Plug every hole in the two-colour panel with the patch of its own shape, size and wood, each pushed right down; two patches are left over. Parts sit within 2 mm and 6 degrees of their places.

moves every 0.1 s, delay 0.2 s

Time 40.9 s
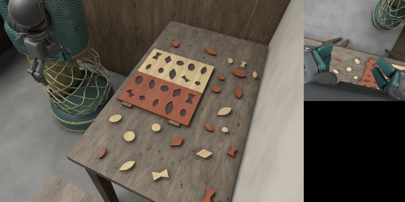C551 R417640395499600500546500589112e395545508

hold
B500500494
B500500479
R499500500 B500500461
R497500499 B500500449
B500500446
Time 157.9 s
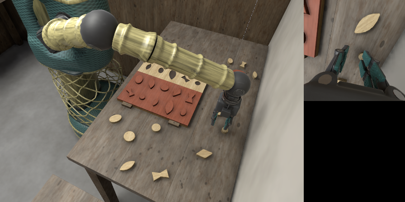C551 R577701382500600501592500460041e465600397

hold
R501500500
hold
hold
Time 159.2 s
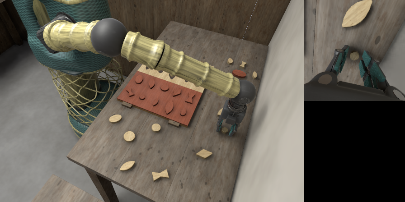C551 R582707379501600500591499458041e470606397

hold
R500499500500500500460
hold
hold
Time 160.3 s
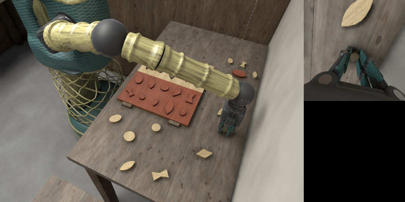C551 R582708379501600500591499458023e470606397

R500486502
R497480510e494488502
R493480520e491482504
R489482532e489476507
R486484542e489473510
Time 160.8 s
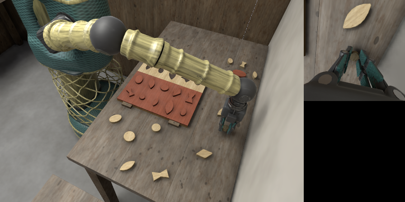C551 R581703381501600500591499458023e469603398

R485487548e489472513
R484490551e490474515
R483494552e492476516
R482497552e493477517
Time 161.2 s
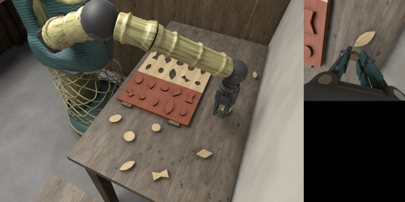C551 R576696397501600499591499458023e464591402

R483499552e495480517
R483502552e497482518
R484504549e499485518
R486506544e501488517
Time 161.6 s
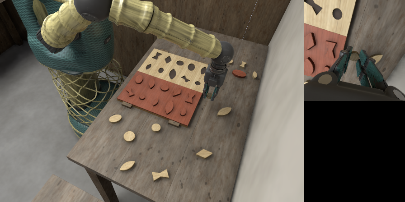C551 R568695420501600500591499458023e461581410

R488508536e503492514
R491508527e503495511
R495507518e503498507
R497505510e502500503
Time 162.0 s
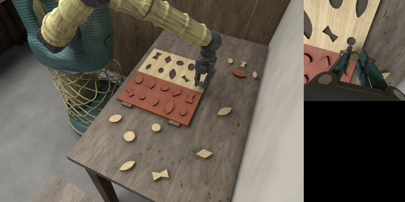C551 R561697439501600500591499458023e461575418

R499503504e501500500
hold
hold
hold
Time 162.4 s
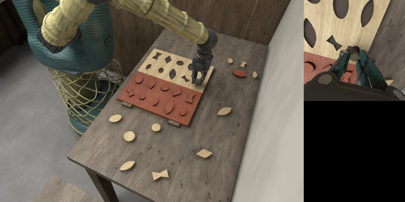C551 R559700445501600500591499458023e462574420

hold
R501501503
R503503506
R503505506
R502506504
R501507502
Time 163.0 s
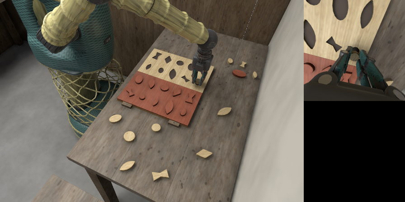C551 R560700446501600500591499458023e463575421

R500507501
R500507500500497500500
R500505500500495500500
R500504500500502500500e501502499
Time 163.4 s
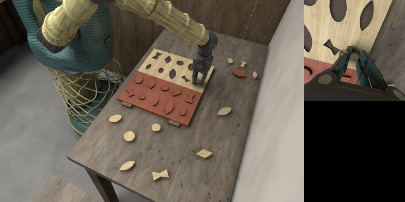C551 R561703447501600500591499458023e465576422

R500502501500510500500e501499504
R500501501500506500500
R500500500500497500513
hold
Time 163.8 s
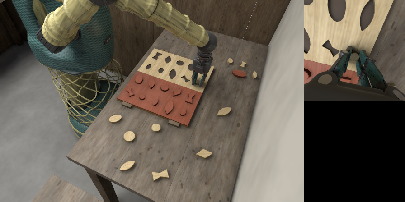C551 R561705447501600500589499455023e465577422

hold
hold
R500498501
R500492500
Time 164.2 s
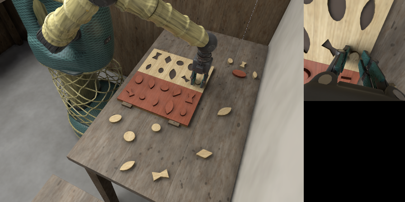C551 R561705447501600500591499458036e465577422

R500486500500499500500
R500489501
hold
hold
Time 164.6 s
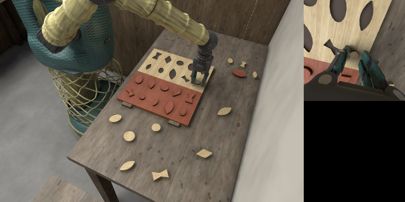C551 R561702447501600500591499458036e464575422

R500500500500500500463
hold
hold
hold
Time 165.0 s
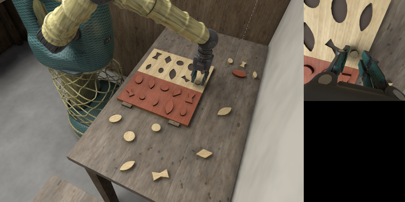C551 R561701447501600500591499458035e464575422

R500501500
R500504500
R500507500
R500508500
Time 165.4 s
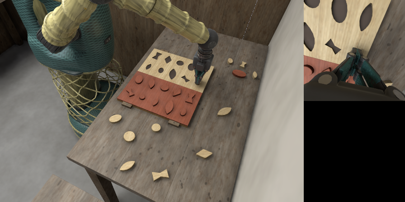C551 R561701447501600500591499458000e464575422

R500506500
R500504501
hold
hold
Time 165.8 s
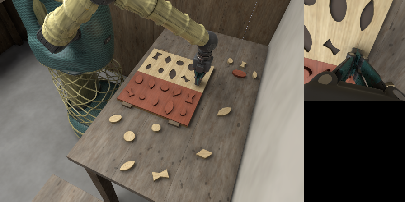C551 R561703447501600500591499458000e465576422

R500498501e499501497
R501492499500501500540e496499497
R504487492500504500540e496498497
R509486484500507500540
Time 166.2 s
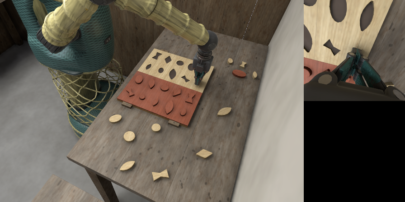C551 R561703447501600500591499458000e465576422

R515488474500510500533
R520491466500513500500
R523494461500514500500e507512492
R524497460500514500500e510516491
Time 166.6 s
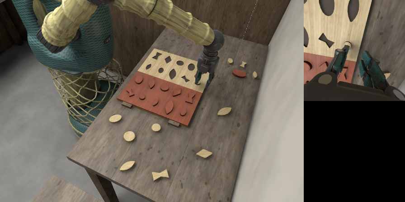C551 R566697438501600500585500447043e464576421

R524500459500514500500e512517493
R523503460499514500500e513519494
R522505462499514499500
R520509466500514499500
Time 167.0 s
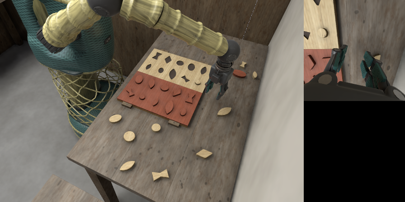C551 R577696420500600501571500430049e468583417

R516510473500513500500
R512511481499512500500
R507509489499509499500
R504506494499506499500
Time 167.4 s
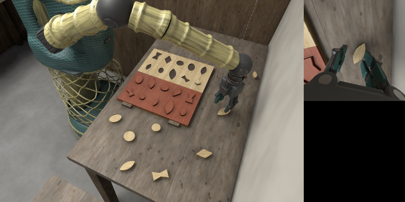C551 R585700406500600501555501417049e475591415

hold
R500501500500501500500
hold
hold
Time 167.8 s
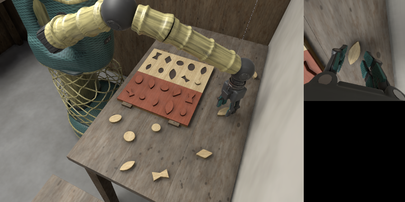C551 R586703404501600500549500413049e477594416

hold
R500504500
R500508500e501504497
R500511500e502506496
R500510500e502505498
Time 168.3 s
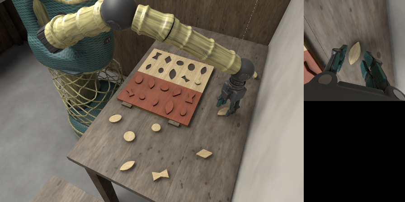C551 R586703404501600500548500412049e477594416

R500507501e502503499
R500504501
hold
hold
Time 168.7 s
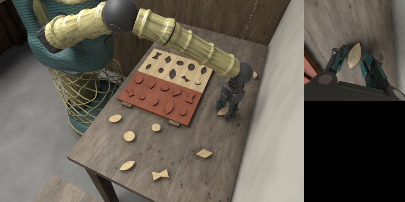C551 R586708404500600500548500412049e478596415

R500500500500500500460
R500500500500500500460
R500500500500500500460
R500499500500500500490
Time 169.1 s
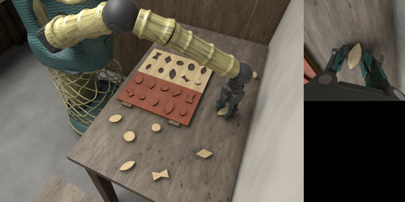C551 R586708404501600500548500412046e478597415

R500499500500500500490
R500501500500500500490
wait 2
R500493501
R498485502
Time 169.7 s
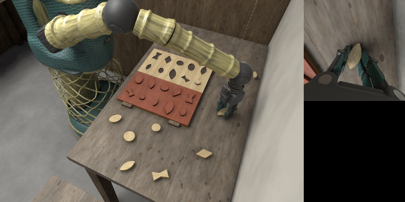C551 R586708404500600500548500412033e479597415

R492481508500497500500
R485481515500493500500
R477483524500489500500e479476500
R470484531500486500500e475473500
